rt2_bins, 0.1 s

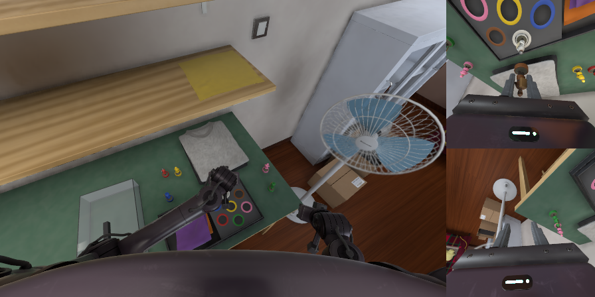R 323 -320 136, 44 -16 -88, 34 94 0, 44. L 463 -3 135, 46 0 -89, 2 100 0, 23. Base. Head 0 54. Camera 125 -1 822, 58 0 -81, 0 -100 0

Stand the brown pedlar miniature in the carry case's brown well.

0 128 128 128 128 128 128 152 121 112 125 127 127 125 255 128 128 128 128 128
